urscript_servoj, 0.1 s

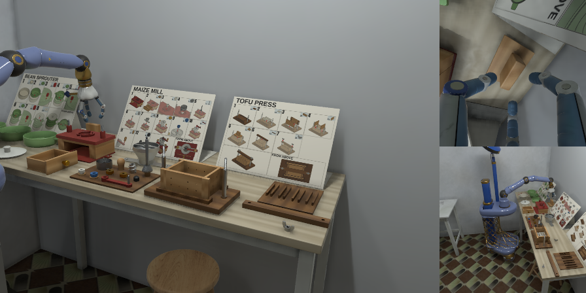R joints -21 58 -27 44 24 71 -6, 718 126 960, 18 2 -98, 97 14 18, 60, tips 0 -38 146, 33 19 146, -33 19 146. Torso joints 511. Base. Camera -409 -1306 1363, 81 51 -29, 54 -84 4
servoj([-0.3684, 1.0108, -0.4717, 0.7722, 0.4126, 1.2431, -0.1009])
rq_move(147)
set_thumb([0.000, -0.038, 0.146])
set_index([0.033, 0.019, 0.146])
set_middle([-0.033, 0.019, 0.146])
set_torso([0.511])
set_base([0.000, 0.000, 0.0000])

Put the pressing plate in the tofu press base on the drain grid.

servoj([-0.3534, 1.0563, -0.4631, 0.7177, 0.4209, 1.2335, -0.0919])
